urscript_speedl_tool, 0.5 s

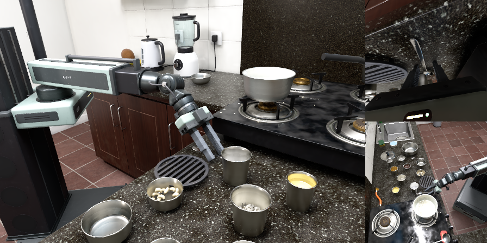R 78 412 669, 49 71 -51, 73 0 69, 38. Camera 429, -2 41 91, 100 5 0

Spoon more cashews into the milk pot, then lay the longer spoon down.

speedl(in_tool([0.000, 0.001, -0.001, 0.00, 0.00, 0.00]), a=5)
rq_move(255)
